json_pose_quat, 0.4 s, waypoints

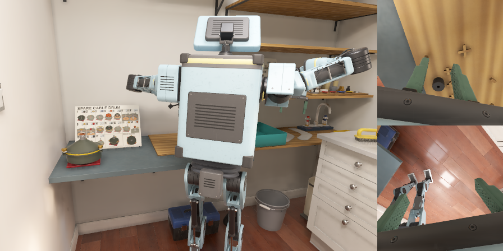R 326 -348 1117, 0 0 -100, 0 -100 0, 110. L 312 307 962, 0 1 -100, 98 20 0, 38. Base. Camera -1109 -191 1359, 92 30 -25, 31 -95 3
{"right": {"position": [0.326, -0.348, 1.117], "rotation": [0.001, 1.000, 0.000, 0.000], "gripper": 0.110}, "left": {"position": [0.312, 0.307, 0.962], "rotation": [0.003, -0.633, -0.774, -0.003], "gripper": 0.038}, "base": [0.000, 0.000, 0.000]}

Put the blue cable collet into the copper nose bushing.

{"right": {"rotation": [0.000, 1.000, 0.000, 0.000]}, "left": {"position": [0.401, 0.190, 0.943], "rotation": [0.001, -0.693, -0.721, -0.004]}}
